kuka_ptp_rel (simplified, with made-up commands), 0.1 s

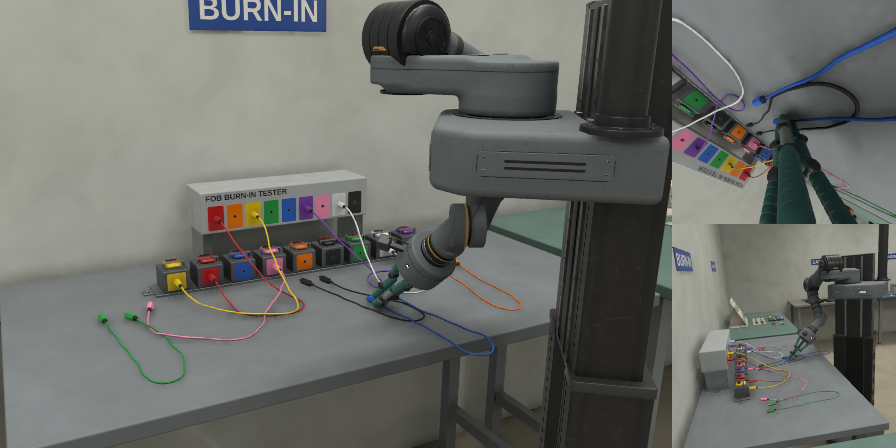R joints 17 117 105 113 -46 -63 59, 270 -290 18, 57 -45 -69, -54 43 -73, 8. Torso joints 938. Base. Camera 113 973 526, 19 -95 -26, -98 -20 0

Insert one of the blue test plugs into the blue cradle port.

PTP_REL {A1 -0.67, A2 0.53, A3 -1.75, A4 2.64, A5 0.81, A6 -0.63, A7 -0.70}
GRIP(0.0)
